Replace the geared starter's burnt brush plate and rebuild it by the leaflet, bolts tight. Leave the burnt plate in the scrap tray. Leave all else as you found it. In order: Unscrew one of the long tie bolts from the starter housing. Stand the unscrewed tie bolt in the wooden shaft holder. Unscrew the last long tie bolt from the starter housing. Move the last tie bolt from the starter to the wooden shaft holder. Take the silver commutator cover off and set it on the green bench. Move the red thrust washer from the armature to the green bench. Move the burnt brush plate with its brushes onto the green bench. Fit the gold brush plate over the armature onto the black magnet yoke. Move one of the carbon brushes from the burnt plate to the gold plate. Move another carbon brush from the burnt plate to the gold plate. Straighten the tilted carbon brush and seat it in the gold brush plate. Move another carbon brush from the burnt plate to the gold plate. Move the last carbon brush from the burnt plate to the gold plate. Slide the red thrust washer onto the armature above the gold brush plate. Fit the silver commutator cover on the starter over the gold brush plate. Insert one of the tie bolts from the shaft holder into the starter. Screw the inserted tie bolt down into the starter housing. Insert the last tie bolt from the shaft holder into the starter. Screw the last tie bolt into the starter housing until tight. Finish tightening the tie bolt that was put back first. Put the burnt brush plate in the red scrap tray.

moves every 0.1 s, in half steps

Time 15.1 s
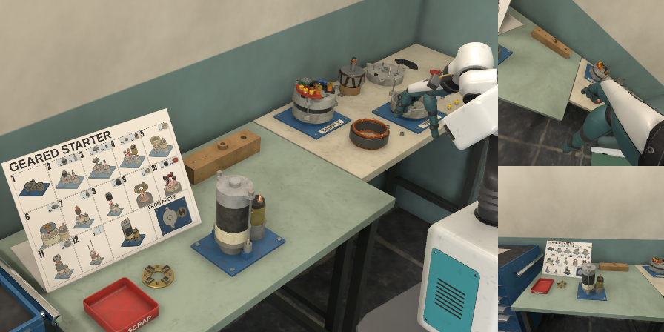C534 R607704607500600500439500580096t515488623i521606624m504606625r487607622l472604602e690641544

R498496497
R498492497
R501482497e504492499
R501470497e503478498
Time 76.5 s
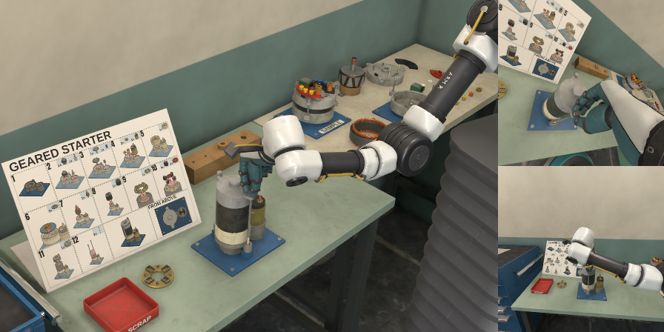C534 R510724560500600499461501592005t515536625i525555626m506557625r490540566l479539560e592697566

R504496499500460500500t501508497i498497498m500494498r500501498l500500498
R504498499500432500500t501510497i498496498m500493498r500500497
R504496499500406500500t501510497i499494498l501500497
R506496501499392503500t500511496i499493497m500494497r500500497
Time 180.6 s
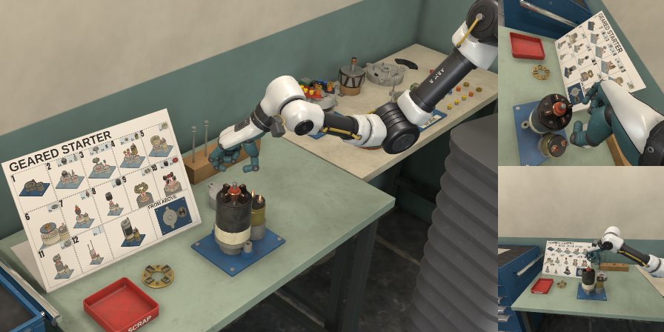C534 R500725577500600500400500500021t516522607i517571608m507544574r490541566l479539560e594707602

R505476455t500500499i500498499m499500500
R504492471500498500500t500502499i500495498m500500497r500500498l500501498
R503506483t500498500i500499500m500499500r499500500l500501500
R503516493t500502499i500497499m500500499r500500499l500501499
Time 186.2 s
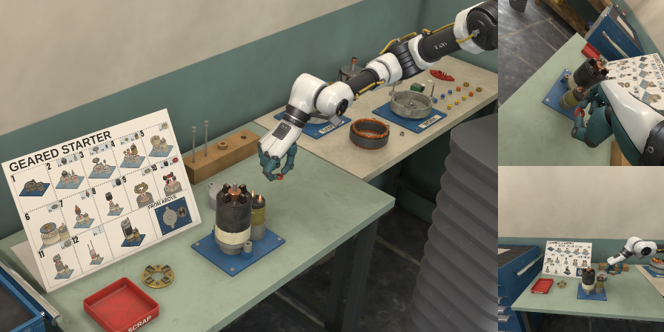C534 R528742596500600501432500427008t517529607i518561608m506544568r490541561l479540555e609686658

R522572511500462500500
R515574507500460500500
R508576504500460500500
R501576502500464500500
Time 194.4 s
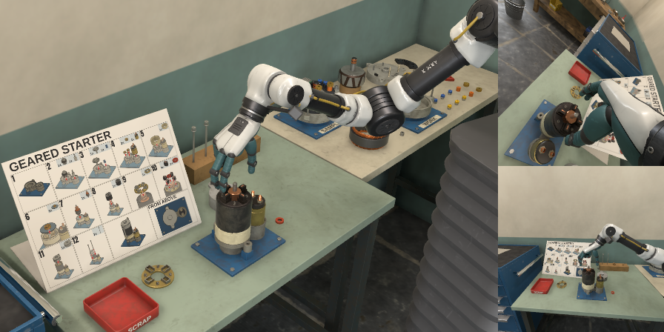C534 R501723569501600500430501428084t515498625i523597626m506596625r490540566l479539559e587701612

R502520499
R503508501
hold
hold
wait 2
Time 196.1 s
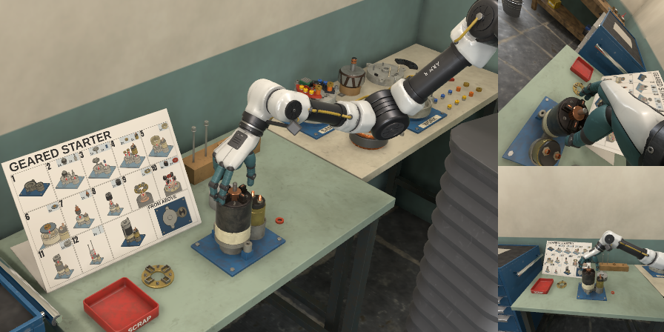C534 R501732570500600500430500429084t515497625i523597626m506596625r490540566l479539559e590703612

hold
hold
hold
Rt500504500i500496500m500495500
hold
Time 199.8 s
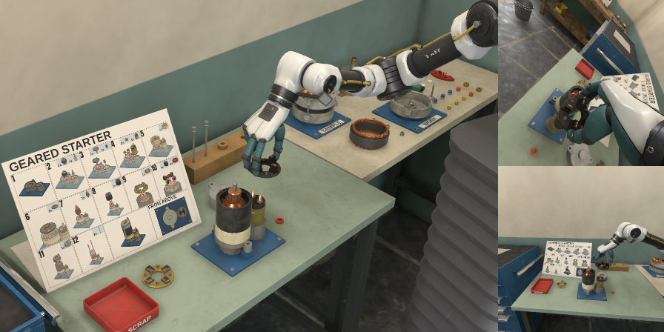C534 R519722583499600500434499425063t515508625i524588625m506584625r490542556l478542551e599692646

R572568545499494498500
R566576547
R557580551500496500500
R551580553
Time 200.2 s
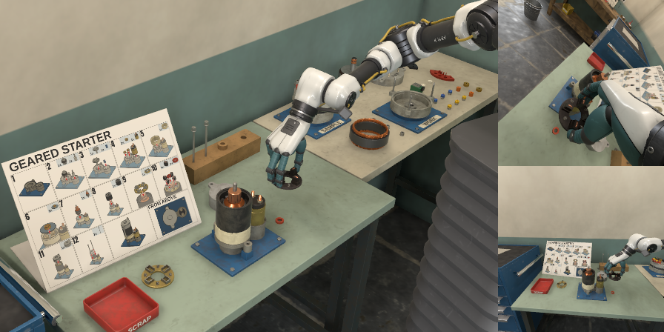C534 R533737593500600500437499423063t515508625i524588625m506584625r490542556l478542551e608677664

R548580559
R546576560
R542568561t500512500i498492500m502496500r500501499
R537560557
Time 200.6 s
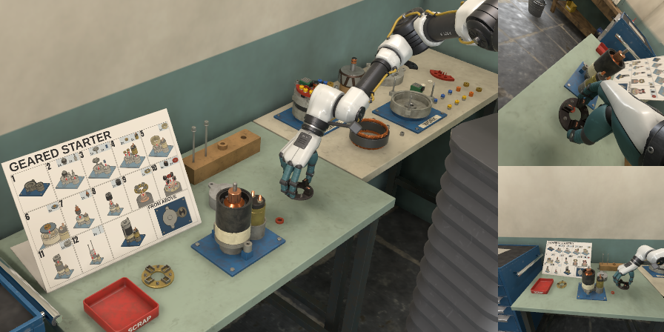C534 R542753606500600499437499422063t515508625i524587625m506584625r490542556l478542551e614671670

R530548550
R527540542502502499500
R520532532
R515528521
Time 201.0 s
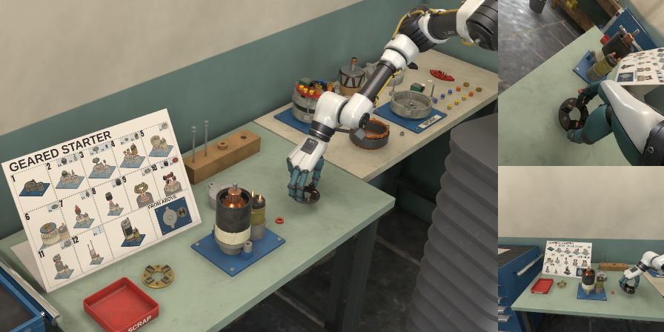C534 R547762615500600500437500423063t514508625i523588625m507584625r490543556l478542550e618671671

R509524513500502500500
R503520505
R502516499
hold
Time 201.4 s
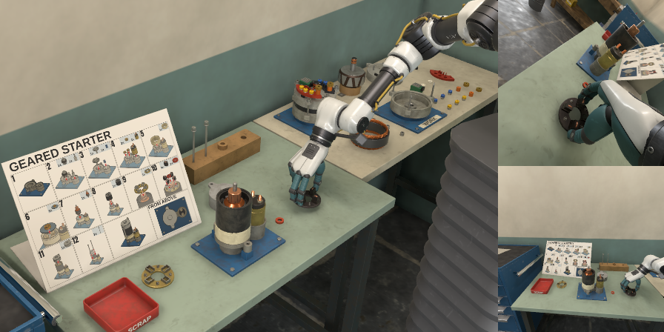C534 R549768618500600500436499423063t514508625i523588625m507584625r490543556l478542550e622676670

hold
hold
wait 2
R499498496
hold
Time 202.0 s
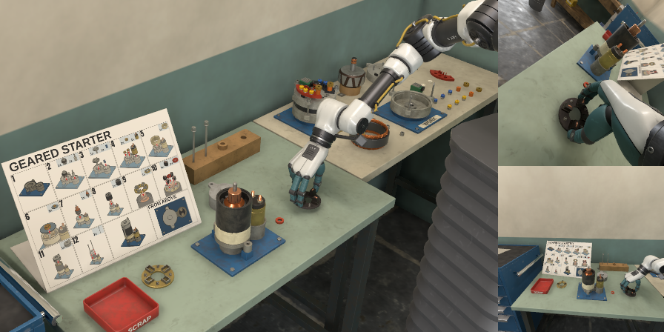C534 R549768617500600500436500423063t514508625i523588625m507584625r490543556l478542550e622676669

Rt502511499m500496499
hold
hold
R501498497
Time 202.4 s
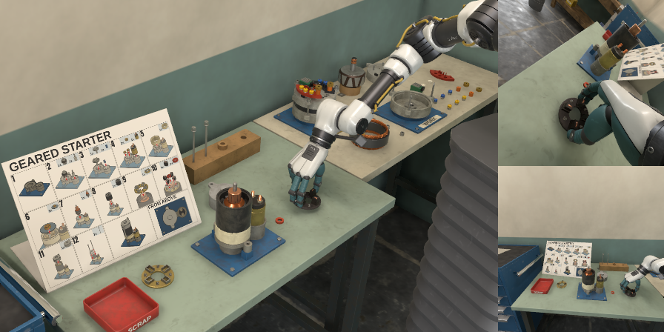C534 R549768617500600500436500423063t515508624i523588625m506584625r490543556l478542550e622677669

R499504496
R499508496502500499500
R501508497
R501508497
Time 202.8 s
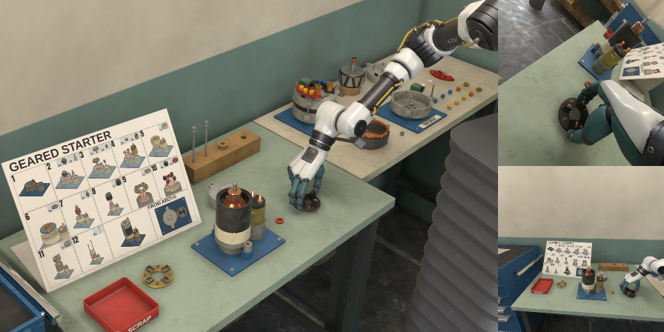C534 R548770617500600500436500423063t515508624i523588625m506584625r490543556l478542550e623679668

R501506497
R499504498
R499502498
R501496497
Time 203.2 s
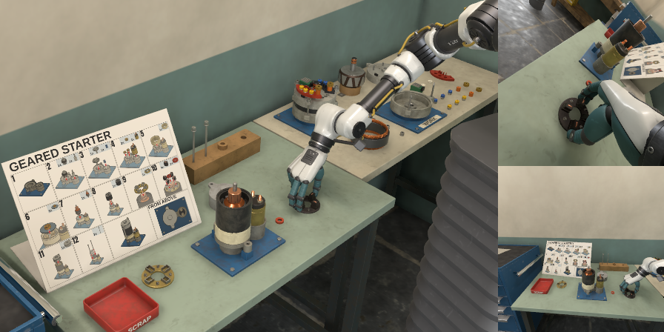C534 R548771617500600500436500423063t515507624i523587625m507584625r490543556l478542550e624681667

hold
hold
hold
hold
hold
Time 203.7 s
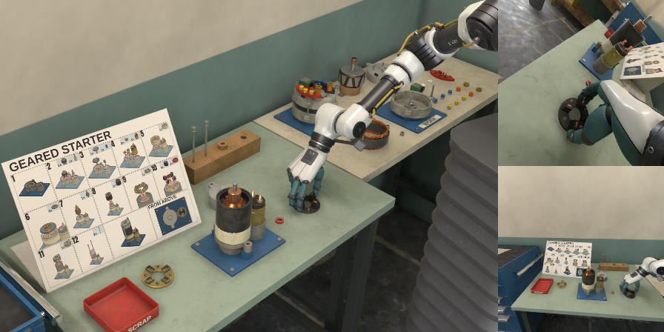C534 R548771617500600500436500423063t515508624i523587625m506584625r490543556l478542550e624681667

Rt500511500i500494500m500498500
Rt500505500i500497500m500499500
Rt500499500i500501500m500501500
Rt500497500i499502500m500503500
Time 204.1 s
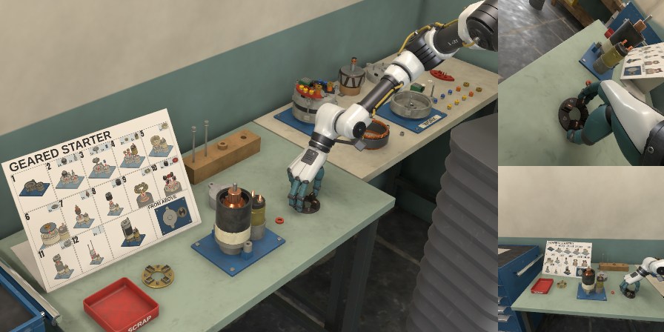C534 R548771617500600500436500423065t515507624i524589625m506584625r490543556l478542550e624681667

Rt500495500i499504500m500505500
Rt500489500i500510500m500512500r500499502l500499501
R502498499t500492500i500508500r500498506l501498505
Ri500503500m500507500r500499504l500499504
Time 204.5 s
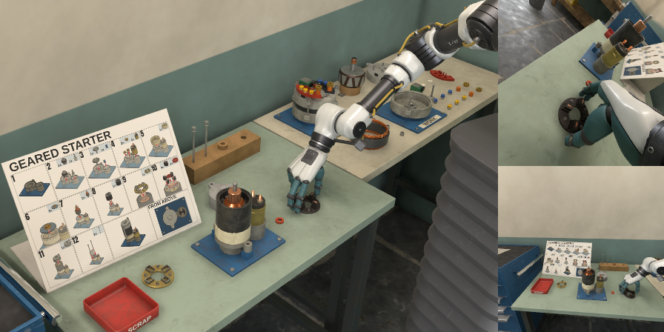C534 R548771617500600500436500423085t515497624i523598626m506596625r490541559l478540553e624681667

Ri500499500r500498504l501499506
R499494498r500499505
R501488497l501499504
R501476497r500501503l500500502
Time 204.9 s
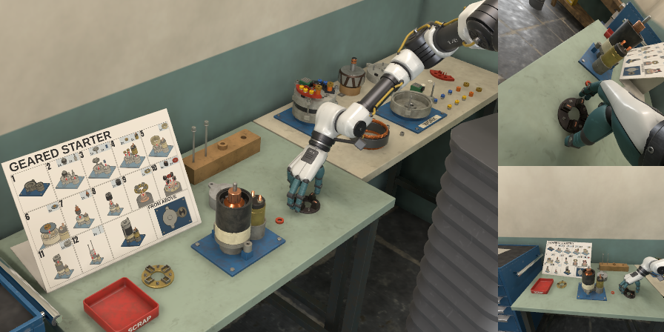C534 R549770617500600500436500423085t515497624i523596626m506596625r490540565l479539558e624680667

R501466497r500500502
R500466490500498500500l500500501
R505472479
R511472466500496500500
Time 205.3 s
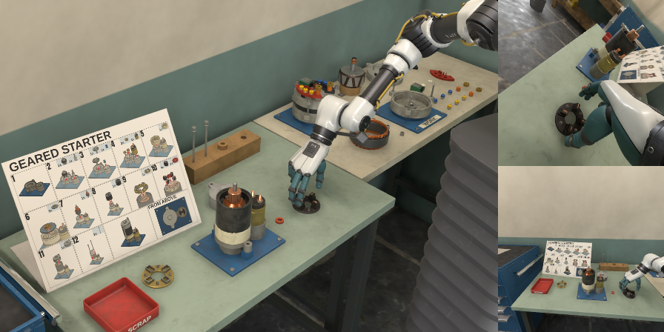C534 R549764615500600500437500423085t515497624i523596626m506596625r490540566l479539560e621674671

R513468452
R519464439
R522460426
R524458425500506500500
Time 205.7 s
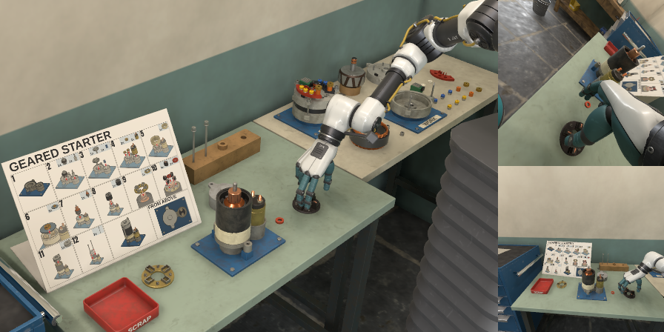C534 R553757602500600500438500422085t515497624i523596626m506596625r490540566l479539560e623676669

R526460429500512500500
R527464440500512500500
R526466450500510500500
R522470461500508500500
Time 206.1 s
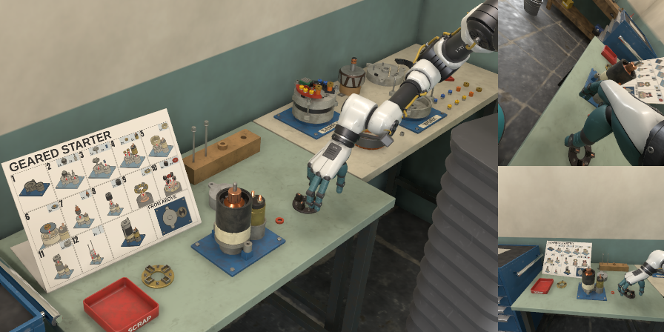C534 R558750591500600500431500427085t515497624i523596626m506596625r490540566l479539560e632687663

R517476469500506500500
R510486479
hold
R499498496500500500500
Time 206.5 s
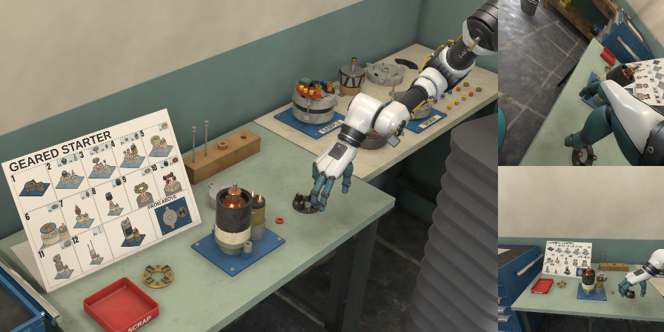C534 R560748588500600500430500429085t515497624i523596626m506596625r490540566l479539560e636692659

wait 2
R501498497
hold
B503500505
B510500518
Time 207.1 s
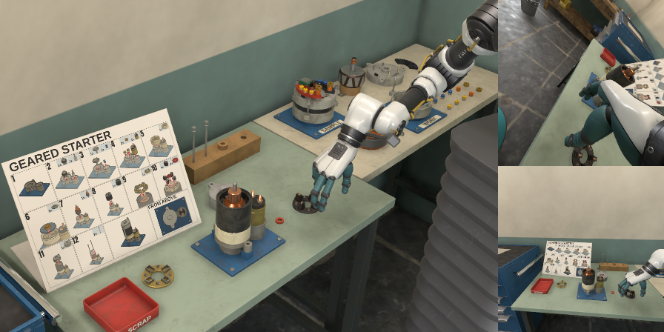C534 R560748587499600500431500428085t515497624i523596626m506596625r490540566l479539560e635692659

B519501534
B527502549
B534502561
B538502568
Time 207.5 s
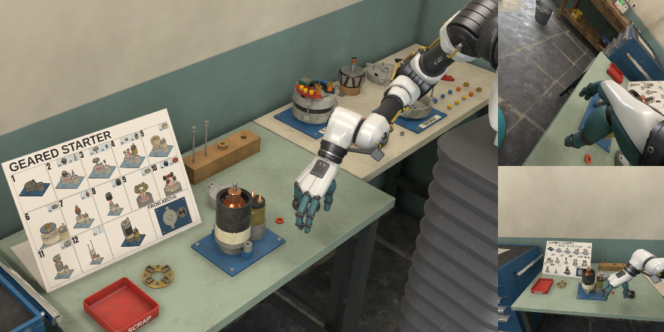C534 R547748564500600500442500418085t515497624i523596626m506596625r490540566l479539560e614693648

B539503571
B539503571
B536503565
B531502556
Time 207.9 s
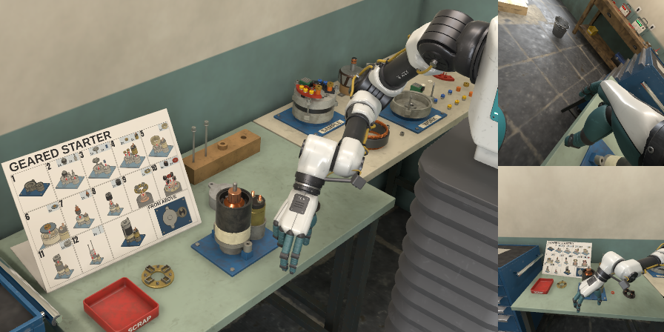C534 R535748531500600500460500409085t515497624i523596626m506596625r490540566l479539560e584692627

B523502543
B515501529
hold
hold
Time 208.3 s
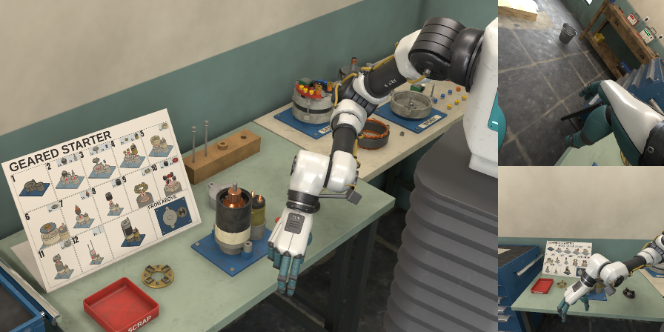C534 R533748519500600500466500406085t515497624i523596626m506596625r490540566l479539560e572692616

hold
hold
hold
hold
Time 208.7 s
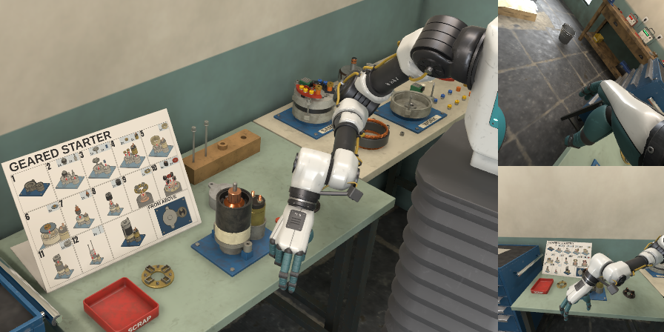C534 R534748521500600500466500406085t515497624i523596626m506596625r490540566l479539560e573692616

hold
hold
hold
R488500501500516500500
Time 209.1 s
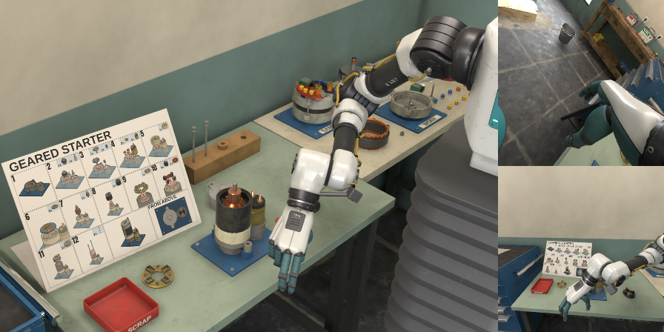C534 R533748520500600500465500406085t515497624i523596626m506596625r490540566l479539560e573692616

R473502504500532500500
R465504505500540500500
R465504505500538500500
R466504504500538500500
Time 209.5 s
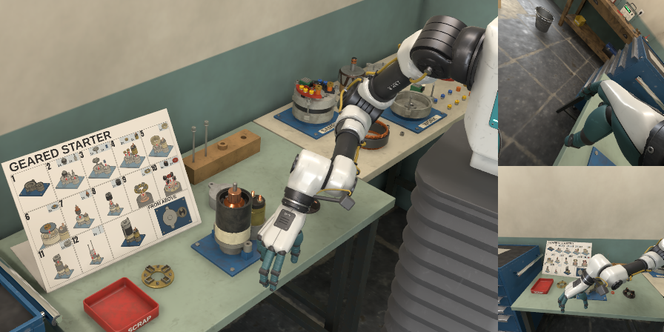C534 R526749522500600500442500419085t515497624i523596626m506596625r490540566l479539560e576695614

R467504505500540500500
R467504505500540500500
R465504505501540502500
R465506505501538502500
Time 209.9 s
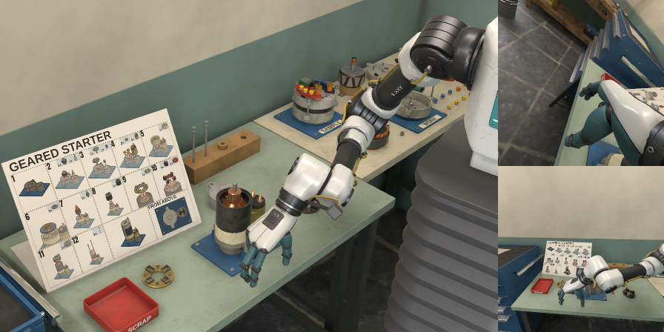C534 R519750524500600499421500438085t515497624i523596626m506596625r490540566l479539560e578700609

R463506506501540502500
R461506507500540500500
R460506508502538499500
R455506509502538499500
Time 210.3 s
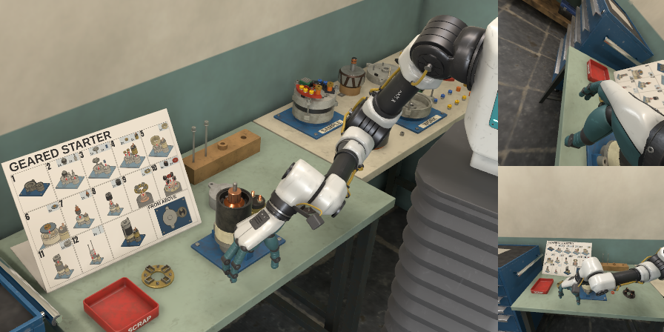C534 R511752526500600500407500462085t515497624i523596626m506596625r490540566l479539560e579705603

R451506510501540502500
R449508511501540502500
R446508513501540502500
R443510515500538500500
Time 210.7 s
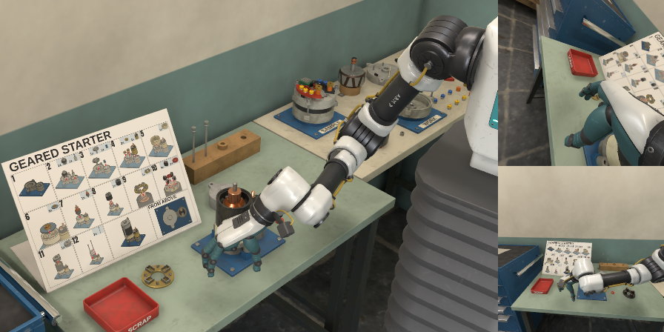C534 R500754528500600500401500490085t515497624i523596626m506596625r490540566l479539560e575707596

R436510517500538500500
R433512519500538500500
R428512523501540502500
R427512524501540502500
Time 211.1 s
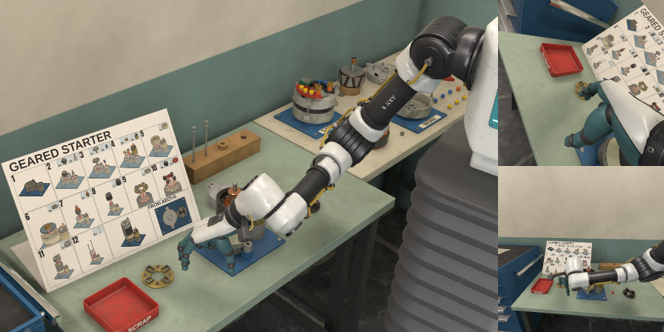C534 R486757533500600499401500517085t515497624i523596626m506596625r490540566l479539560e567707589

R425512525501540502500
R425512525500540500500
R425512525500538500500
R429512524500536500500
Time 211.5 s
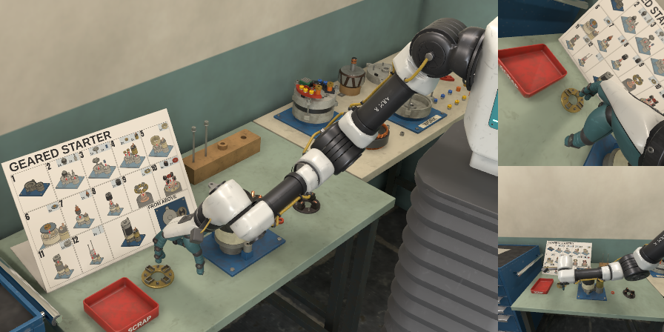C534 R470760538500600499410501544085t515497624i523596626m506596625r490540566l479539560e558706578

R437510521503534501500
R448508519501532502500
R460508513501528502500
R480512509501520502500
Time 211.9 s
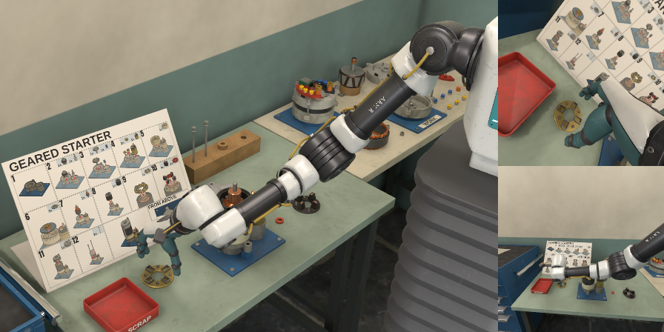C534 R459763542500600500421500562085t515497624i523596626m506596625r490540566l479539560e551703566

R494514502501512502500
hold
hold
R503496501500500500500
hold
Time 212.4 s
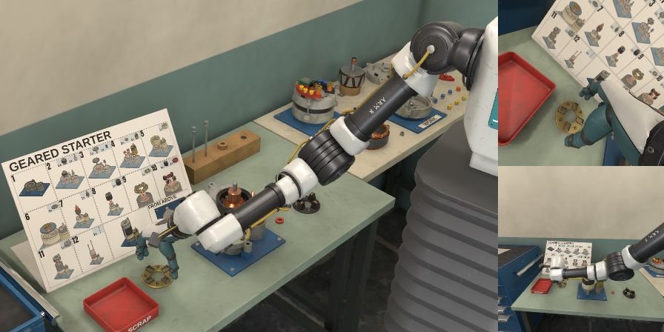C534 R459765542500600500424500565085t515497624i523596626m506596625r490540566l479539560e550703563

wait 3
R501496502
hold
R501496502
hold
hold
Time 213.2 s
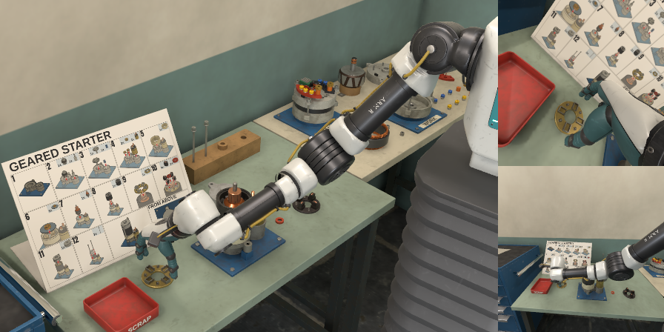C534 R459765542500600500424500564085t515497624i523596626m506596625r490540566l479539560e550703563

hold
R504502499
R503512498
R503520498
R503522498
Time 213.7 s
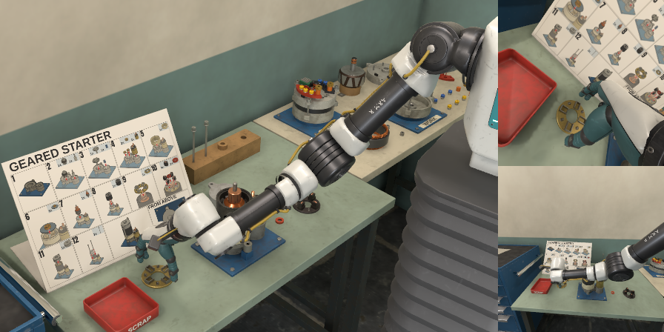C534 R459767542500600500424500564085t515497624i523596626m506596625r490540566l479539560e550703561

R503520498
R503514498
R503506501
hold
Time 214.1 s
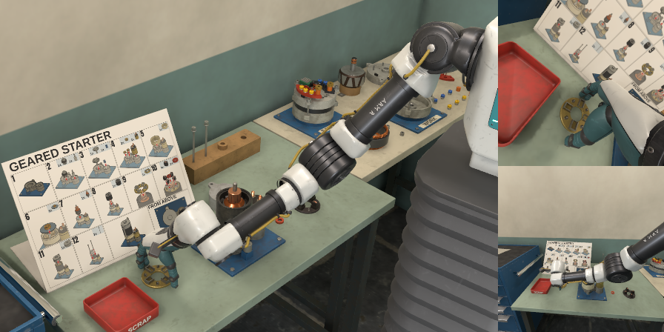C534 R459771542500600500424500565085t515497624i523596626m506596625r490540566l479539560e550703559

hold
hold
Rt500505500i500496500m500495500
hold
Rt500505500i500496500m500495500
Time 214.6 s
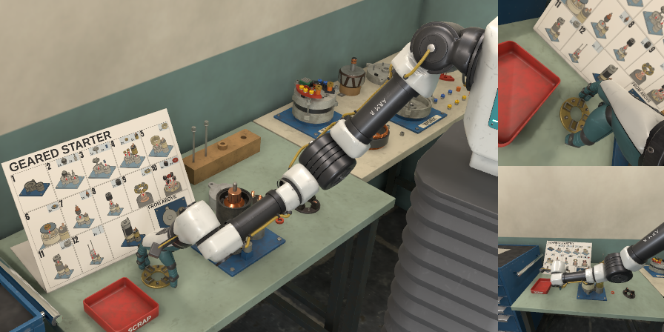C534 R459771542500600500424500565078t515500624i523593626m506593625r490540566l479539560e550703559

Rt500505500i500496500m500495500
Rt500505500i500496500m500495500
Rt500505500i500496500m500495500
Rt500505500i500496500m500495500
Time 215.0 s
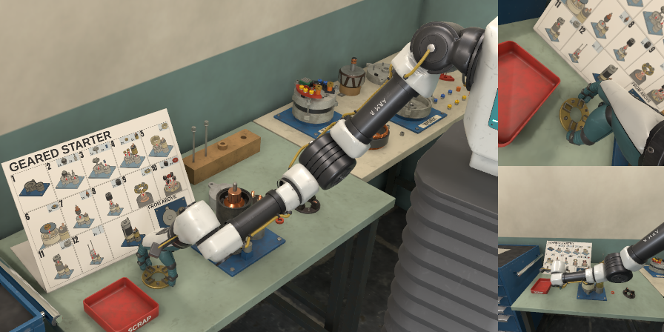C534 R459771542500600500424500565067t515506624i523588626m506587625r490540566l479539560e550703559

Rt500499500i500496500m500500501
Rt500501500i501500500m500499500
Rt500507500i500499500m500498500r500500499l500500499
Rt500512500i500497500m500495499r500500497l501500497
Rt500513500i499495500m500494499
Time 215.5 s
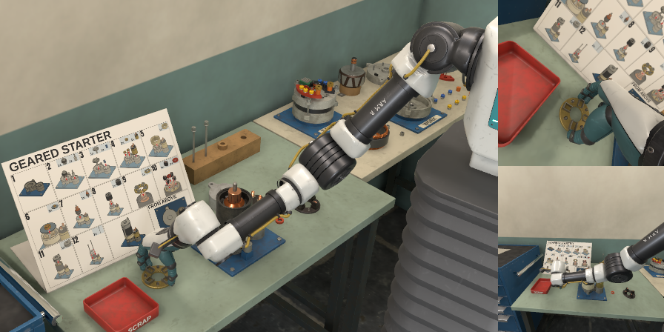C534 R459771542500600500424500565065t515508624i524588625m506587625r490540564l479539558e550703559

Ri499493500m500493499r500500497
Rr500500497l501500497
Rt501511500
Rr500500497
Rr500500497l500500498
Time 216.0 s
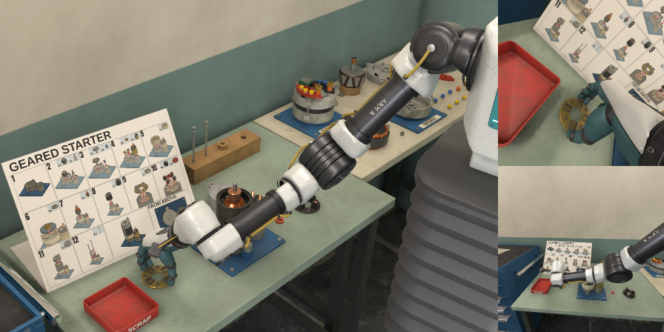C534 R459771542500600500424500565063t515508625i524588625m506585625r491540561l480539555e550703559

hold
hold
R503482501t502512499i499493500r499501498l500501498
R502468499
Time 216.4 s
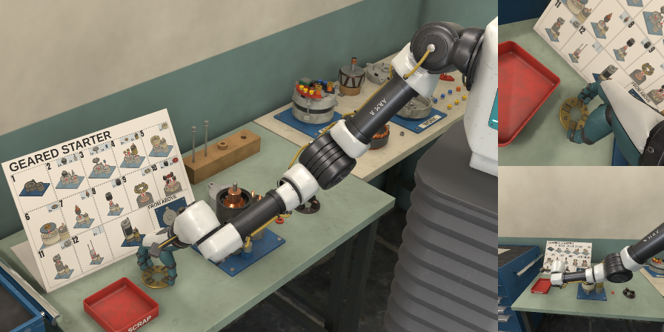C534 R459771542500600500424500565063t515508625i524588625m506585625r491540558l479539553e550703560

R502456496500496500500
R506452491500490500500
R512446479500482500500m501496500r500502499l500501499
R517440464500476500500
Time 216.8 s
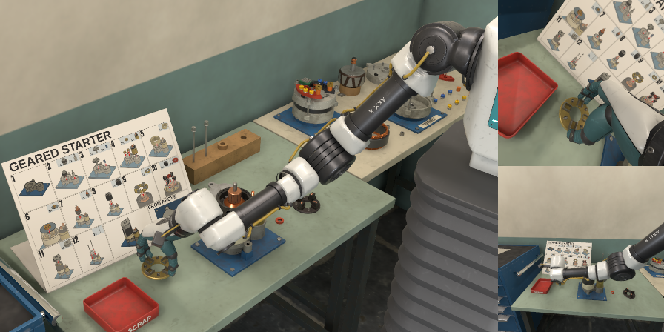C534 R460762540500600500419500559063t516508624i524588625m506585625r490541557l479540551e551703565

R523430448500470500500
R528424435500468500500
R534420426500466500500
R539422422500464500500
